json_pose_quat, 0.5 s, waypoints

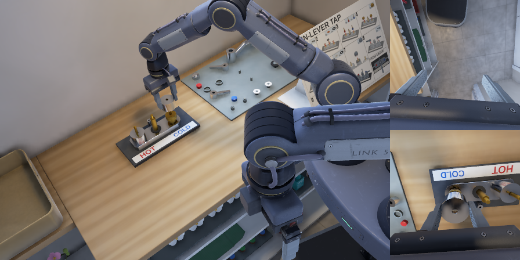R 446 -573 125, 0 0 -100, 96 27 0, 51. L 427 127 382, 0 0 -100, 0 100 0, 110. Base. Camera 591 428 974, -15 -69 -71, -93 35 -14
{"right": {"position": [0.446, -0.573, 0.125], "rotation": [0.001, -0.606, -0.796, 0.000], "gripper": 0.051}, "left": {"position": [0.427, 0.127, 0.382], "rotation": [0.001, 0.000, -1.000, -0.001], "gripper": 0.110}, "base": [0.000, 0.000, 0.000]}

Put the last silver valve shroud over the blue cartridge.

{"right": {"position": [0.445, -0.573, 0.097], "rotation": [-0.001, -0.606, -0.796, 0.001], "gripper": 0.043}, "left": {"rotation": [0.000, 0.000, -1.000, 0.000]}}
